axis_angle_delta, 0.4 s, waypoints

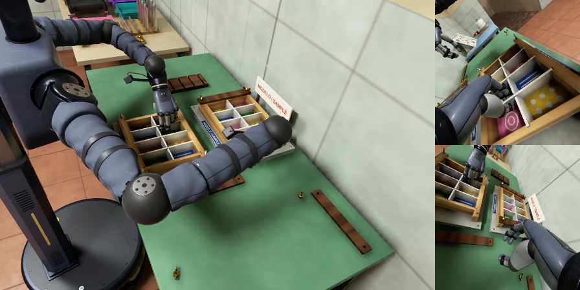R 460 -474 173, 0 0 -100, 57 82 0, 30, tips 15 24 124, 24 69 125, 6 69 125, -10 40 66, -21 39 60. L 382 -100 55, 0 -6 -100, 21 98 -5, 3, tips 14 -38 125, 24 -56 126, 6 -55 126, -10 -41 60, -22 -40 55. Base. Camera -32 -884 801, 48 55 -68, 80 -60 9

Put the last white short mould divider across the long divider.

right position: 0.0 0.0 0.0; rotation: -0.60 0.29 0.75 0.4; gripper: 3.0; thumb: 0.0 0.0 0.0; index: 0.0 0.0 0.0; middle: 0.0 0.0 0.0; ring: 0.0 0.0 0.0; little: -0.1 0.0 -0.1
left position: 0.0 0.0 -0.1; rotation: 0.85 0.52 -0.01 0.5; gripper: 1.5; thumb: 0.0 0.7 -0.1; index: 0.0 -0.7 0.0; middle: 0.0 -0.8 -0.1; ring: 0.0 0.0 0.0; little: 0.0 0.0 0.1
